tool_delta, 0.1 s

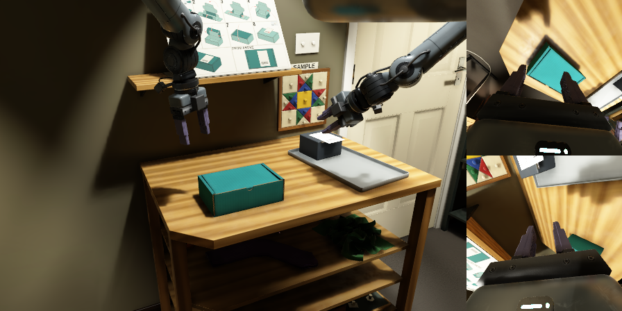R 279 318 1049, -46 63 62, 22 76 -61, 36. L -115 296 910, 9 99 7, 63 -11 77, 70. Base. Camera 1308, -1 37 93, 100 3 0

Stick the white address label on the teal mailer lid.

R556484503524504494500 L507514474506508533500 B500500500
